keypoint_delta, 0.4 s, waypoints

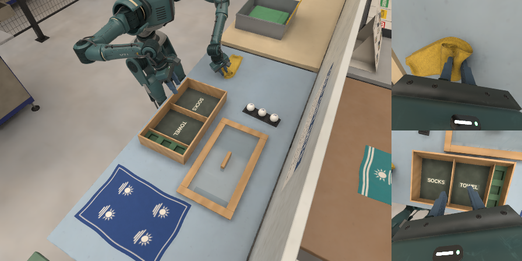R -100 759 829, 41 91 -6, -14 0 -99, 50. L 162 989 1207, 36 91 21, -79 42 -46, 20. Base. Camera 1009, -1 80 61, 100 2 0

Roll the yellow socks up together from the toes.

R501501501500500498499499498 L503506503508496504488507493 B500500500
